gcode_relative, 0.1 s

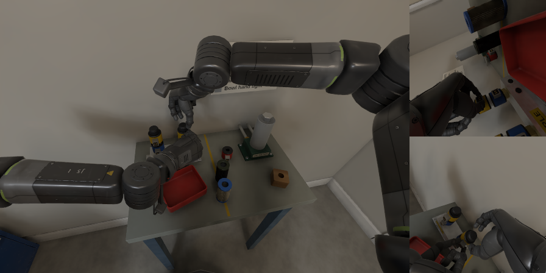R 529 -47 987, -1 0 -100, 90 43 -1, 38, tips 15 20 124, 24 74 125, 6 73 125, -10 40 66, -21 39 59. L 503 -48 928, 95 -1 -31, 1 100 0, 4, tips 16 -34 124, 16 -60 125, 7 -45 62, -10 -43 56, -22 -42 51. Base. Head -12 38. Camera 136 -19 1306, 69 -17 -70, -21 -98 3

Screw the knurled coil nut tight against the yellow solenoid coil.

T1 G91 G1 X1.2 Y0.8 Z-1.0
T2 G91 G1 X0.0 Y0.0 Z0.0 A0.0 B0.0 C0.0 S0.0
